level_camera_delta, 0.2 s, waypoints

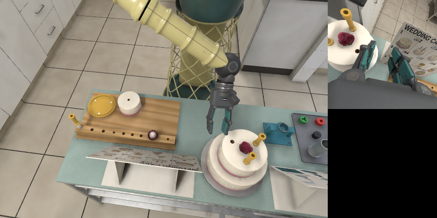R 198 698 359, -8 76 -65, -100 -6 5, 44. Camera 991, 0 84 54, 100 1 0

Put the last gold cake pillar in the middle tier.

R364517549477505497500
